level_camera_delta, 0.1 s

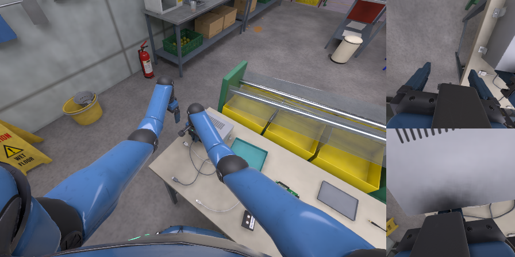R 12 765 500, 0 100 0, 78 0 -63, 9. L -126 700 610, 0 100 0, 78 0 -63, 94. Base. Camera 1606, 0 80 60, 100 0 0

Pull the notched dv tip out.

R496503495499500500491 L500501501 B500500500
